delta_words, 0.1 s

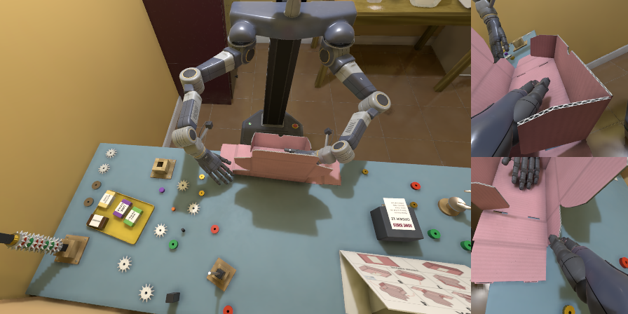R -146 837 438, -13 95 29, 77 28 -57, 29, tips 56 104 75, 27 143 97, 5 153 102, -17 145 98, -40 125 83. L 232 900 472, -12 97 21, 99 12 -2, 30, tips 55 -104 74, 27 -144 97, 4 -153 102, -18 -145 97, -40 -122 85. Base. Camera 1641, -5 87 49, 100 6 0

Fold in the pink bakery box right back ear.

R right 1 tipaway 0 open 1t500500500i500501499m500500500r500499500l500500499 L right 2 down 5 away 1 tipaway 1 tipright 2 close 2t500500500i501500500m499503503r500506507 B500500500
